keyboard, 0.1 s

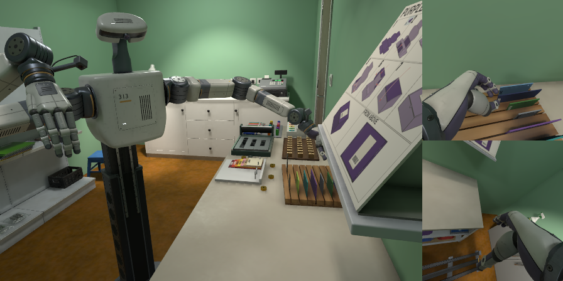R -330 176 596, 0 100 0, 64 0 -77, 96, tips 15 -12 123, 21 106 124, 4 106 125, -13 107 122, -28 104 102. L 465 431 1094, -6 79 -61, -100 -2 7, 13, tips 15 -33 124, 24 -61 125, 6 -61 125, -10 -40 66, -21 -39 59. Base. Camera 559, -1 29 96, 100 5 0

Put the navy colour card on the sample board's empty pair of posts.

L> d3 f6 s5 e1 l1
